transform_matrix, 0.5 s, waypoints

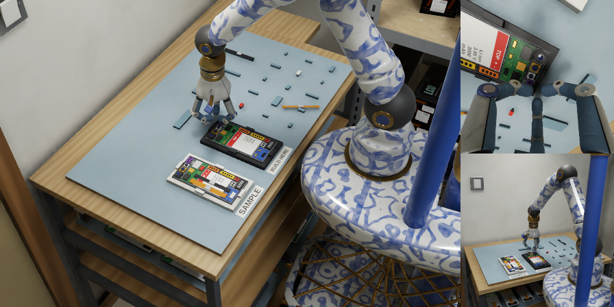R 486 13 44, 1 0 -100, 98 -21 1, 16, tips 0 -16 132, 14 8 133, -14 8 133. Base. Camera -28 999 1120, 29 -61 -74, -91 -40 -3
matrix: 0.207 0.978 0.009 0.486 0.978 -0.207 -0.003 0.013 -0.001 0.009 -1.000 0.044; gripper: 0.016; thumb: 0.000 -0.016 0.132; index: 0.014 0.008 0.133; middle: -0.014 0.008 0.133
base: 0.000 0.000 0.000

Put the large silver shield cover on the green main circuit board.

matrix: -0.343 0.939 0.008 0.505 0.940 0.343 0.001 0.012 -0.001 0.008 -1.000 0.044; gripper: 0.041; thumb: 0.000 -0.028 0.132; index: 0.024 0.014 0.133; middle: -0.025 0.015 0.133
